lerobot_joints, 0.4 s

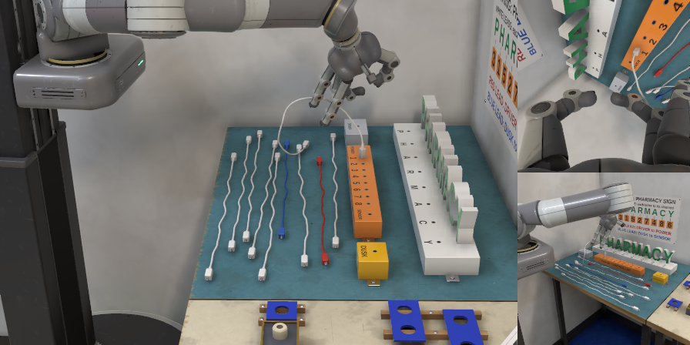R joints 50 78 81 104 125 -50 36, 668 172 1008, 24 55 -80, -86 -27 -44, 21, tips 0 -23 158, 30 122 160, 0 21 160, -30 124 157. Torso joints 837. Base. Camera 768 -1593 1660, -18 88 -44, 98 18 -3
{"j1.pos": 49.7, "j2.pos": 77.6, "j3.pos": 81.2, "j4.pos": 104.3, "j5.pos": 125.2, "j6.pos": -50.0, "j7.pos": 35.8, "grip.pos": 14, "thumb_x.pos": 0.0, "thumb_y.pos": -23.5, "thumb_z.pos": 157.5, "index_x.pos": 30.3, "index_y.pos": 121.8, "index_z.pos": 159.6, "middle_x.pos": 0.0, "middle_y.pos": 21.1, "middle_z.pos": 160.0, "ring_x.pos": -30.3, "ring_y.pos": 124.3, "ring_z.pos": 157.0, "t1.pos": 837.4, "forward.pos": 0.0, "left.pos": 0.0, "turn_left.pos": 0.0}

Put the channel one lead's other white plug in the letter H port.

{"j1.pos": 34.5, "j2.pos": 61.9, "j3.pos": 71.4, "j4.pos": 107.3, "j5.pos": 129.9, "j6.pos": -55.4, "j7.pos": 67.1, "grip.pos": 14, "thumb_x.pos": 0.0, "thumb_y.pos": -23.7, "thumb_z.pos": 158.0, "index_x.pos": 30.3, "index_y.pos": 126.1, "index_z.pos": 155.4, "middle_x.pos": 0.0, "middle_y.pos": 21.1, "middle_z.pos": 159.7, "ring_x.pos": -30.3, "ring_y.pos": 124.5, "ring_z.pos": 156.8, "t1.pos": 837.7, "forward.pos": 0.0, "left.pos": 0.0, "turn_left.pos": 0.0}
